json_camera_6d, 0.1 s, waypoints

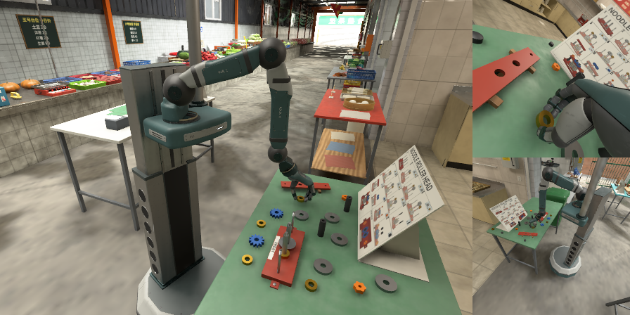R 271 168 1087, -1 90 43, 100 5 -8, 26, tips 15 27 124, 24 68 125, 7 67 125. Base. Camera 652, 1 -90 -44
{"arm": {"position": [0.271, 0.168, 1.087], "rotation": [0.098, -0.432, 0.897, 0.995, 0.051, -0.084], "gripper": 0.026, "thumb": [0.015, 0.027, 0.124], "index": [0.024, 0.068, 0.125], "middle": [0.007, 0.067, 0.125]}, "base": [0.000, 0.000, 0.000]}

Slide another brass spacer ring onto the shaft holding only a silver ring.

{"arm": {"position": [0.260, 0.148, 1.046], "rotation": [0.088, -0.432, 0.897, 0.996, 0.042, -0.078], "gripper": 0.011, "thumb": [0.016, 0.042, 0.120], "index": [0.022, 0.059, 0.123], "middle": [0.006, 0.058, 0.122]}, "base": [0.000, 0.000, 0.000]}
